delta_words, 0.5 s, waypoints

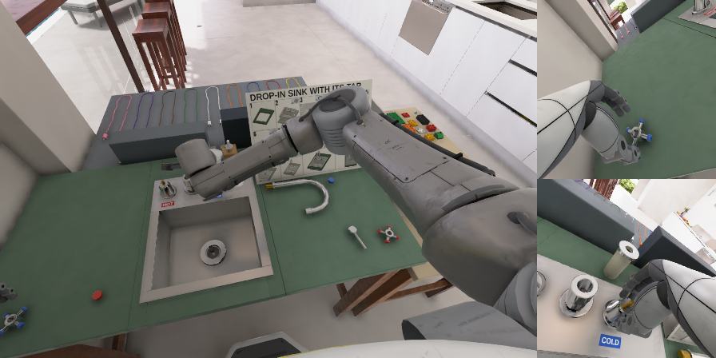R -183 601 509, 0 100 1, 5 -1 100, 34, tips 14 23 134, 26 73 136, 7 74 135, -11 46 60. L -594 597 102, 0 100 0, 37 1 -93, 65, tips 12 -10 134, 26 -91 135, 7 -92 135, -11 -43 71. Base. Head -12 50. Camera 1496, 0 77 64, 100 0 0

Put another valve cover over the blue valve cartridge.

R right 15 up 35 near 5 tipnear 1 open 19t499490500i500512500m500512500r500499506 L right 1 tipaway 0 open 1t500500500i500500500m500500500r500500499 B500500500 E499499
